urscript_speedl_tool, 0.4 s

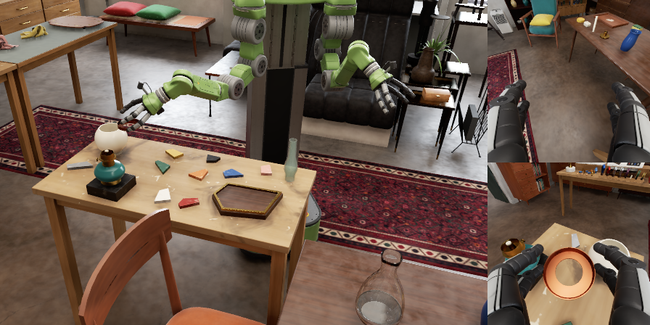R -419 731 1526, -83 53 -19, -22 0 98, 76, tips 19 -46 146, 18 46 147, -18 48 146, -18 -48 146. L 600 662 1572, 58 58 -57, -70 1 -71, 126, tips 18 74 147, 18 -74 147, -18 -74 147, -18 74 147. Base. Camera 1713, 1 51 86, 100 -2 0

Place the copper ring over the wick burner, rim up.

speedl(in_tool([0.066, -0.204, 0.087, 0.23, -0.01, -0.15]), a=5) # right
rq_move(100) # right
set_thumb([0.000, 0.000, 0.000]) # right
set_index([0.000, 0.000, 0.000]) # right
set_middle([0.000, -0.003, 0.000]) # right
set_ring([0.000, 0.006, 0.000]) # right
speedl(in_tool([0.000, 0.001, 0.000, 0.00, 0.00, 0.00]), a=5) # left
rq_move(0) # left
set_thumb([0.000, 0.000, 0.000]) # left
set_index([0.000, 0.000, 0.000]) # left
set_middle([0.000, 0.000, 0.000]) # left
set_ring([0.000, 0.000, 0.000]) # left
set_base([0.000, 0.000, 0.000])
